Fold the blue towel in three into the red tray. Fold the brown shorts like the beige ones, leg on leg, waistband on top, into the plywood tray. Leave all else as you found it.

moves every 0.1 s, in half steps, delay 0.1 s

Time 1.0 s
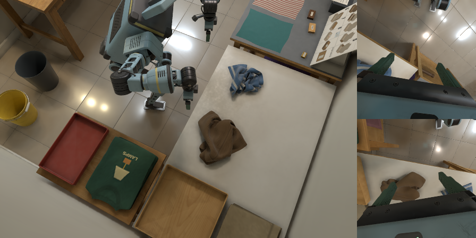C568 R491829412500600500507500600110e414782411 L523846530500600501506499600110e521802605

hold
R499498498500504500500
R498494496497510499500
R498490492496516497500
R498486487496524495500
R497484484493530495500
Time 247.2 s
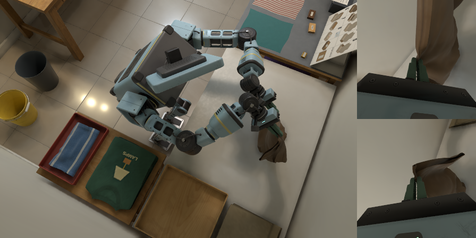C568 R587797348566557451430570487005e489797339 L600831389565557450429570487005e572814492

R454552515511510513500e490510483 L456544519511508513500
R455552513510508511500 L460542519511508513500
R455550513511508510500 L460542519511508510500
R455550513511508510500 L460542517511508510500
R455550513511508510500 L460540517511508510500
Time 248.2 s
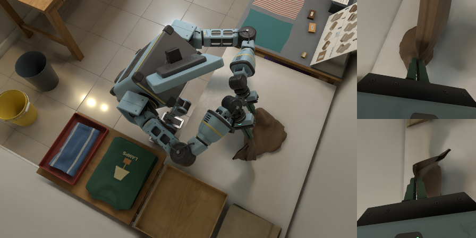C568 R561825355546577456417555510005e481803328 L578854399546577456417555511005e573820498

R453548509511508510500e481502485 L459534516511508510500
R453548509511508510500e480496485 L461534516511508510500
R453548509511506510500e479502484 L461532516511506510500
R455548513511506508500e483514484 L463530516512506507500
R454550511512506507500 L463530516512506506500
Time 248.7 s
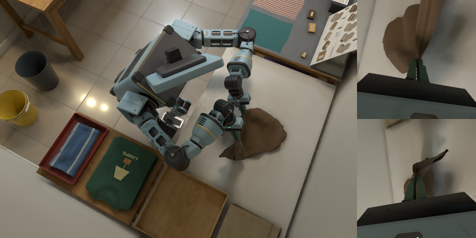C568 R548838358536585461414547521005e475805324 L567863404535585462413545522004e573822497

R454548511512506506500 L464528517511506504500
R454550511511506504500 L466526517511506504500
R454550511511506504500 L466526517511506504500
R456548510513504505500 L466526517512504503500
R456548510513504505500 L465526515512504503500
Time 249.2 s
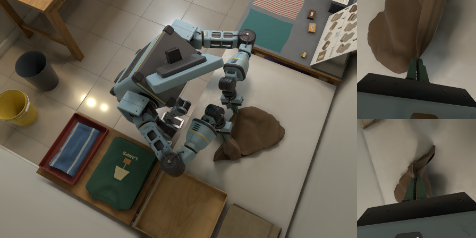C568 R536852361531590469414540530005e469813318 L557871408530590469414540531004e573824495

R456550510511506504500 L465524515512506506500e498500487
R457550512511506504500 L466522517512506506500
R458550514511504504500 L468520516511504504500
R459550511511504504500 L467520514510504502500
R459550511512504503500e472522487 L464520513512504501500
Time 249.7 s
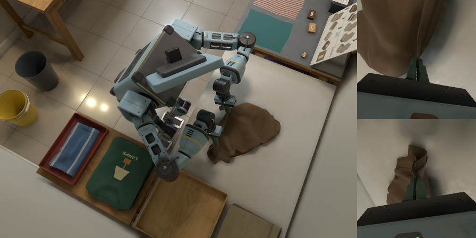C568 R524866364527593477414534538005e463821314 L548877412526594477414533538004e572825491

R460550513512504503500 L465518515512504501500
R461548512512504501500 L469516513510504502500
R466544512510504502500 L472514511510502502500
R476534510508502503500 L478512509508502503500
R483524506 L485508505505502502500
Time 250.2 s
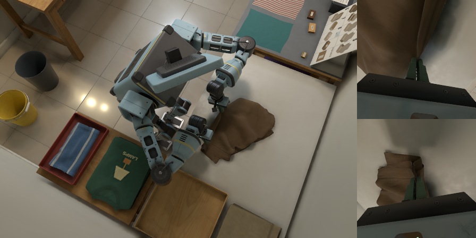C568 R513879368525596486415528544005e456827312 L539881416525596486415528544004e571827485

R490512503503500501500 L493504503
R496504502
hold
hold
hold
R504488500 L503488501503500501500
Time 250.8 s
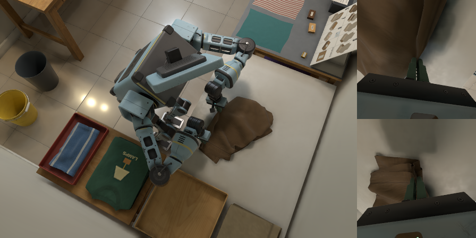C568 R512881368524596487415527544005e455829311 L538882416524596487415527545004e571827485

R508474498501502502500 L507474501
R513458498502502504500 L511460499502500504500
R515448499503500505500 L515450499503500505500
R520440499503500505500 L521440501503500505500
R522438500503500505500 L522436500503500505500
